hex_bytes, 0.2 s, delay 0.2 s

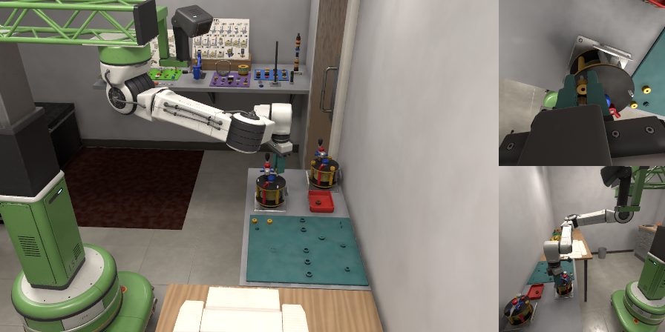R 121 768 1273, 0 100 0, 47 0 -88, 17. Base. Camera 897, 1 51 86, 100 -1 0

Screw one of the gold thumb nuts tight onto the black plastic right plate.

7F680684C800800800FEE800800800
